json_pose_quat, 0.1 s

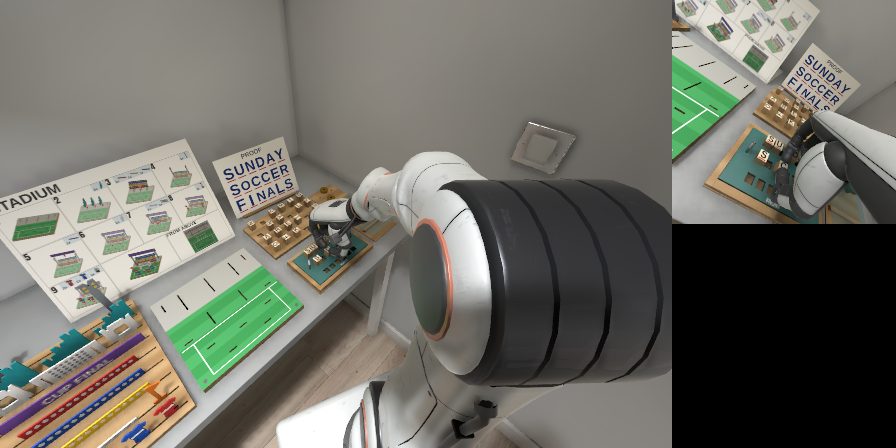R 503 -57 30, -1 1 -100, 93 36 -1, 3, tips 25 50 155, 26 83 157, 9 64 89, -15 61 80, -31 59 72. Camera 16 125 637, 66 -27 -70, -38 -92 0
{"arm": {"position": [0.503, -0.057, 0.030], "rotation": [0.005, -0.564, -0.826, -0.001], "gripper": 0.003, "thumb": [0.025, 0.050, 0.155], "index": [0.026, 0.083, 0.157], "middle": [0.009, 0.064, 0.089], "ring": [-0.015, 0.061, 0.080], "little": [-0.031, 0.059, 0.072]}}

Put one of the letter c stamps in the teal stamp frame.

{"arm": {"rotation": [0.005, -0.564, -0.826, 0.000], "gripper": 0.005, "thumb": [0.025, 0.048, 0.155], "index": [0.026, 0.085, 0.157], "middle": [0.009, 0.063, 0.089], "ring": [-0.015, 0.062, 0.079], "little": [-0.030, 0.059, 0.072]}}
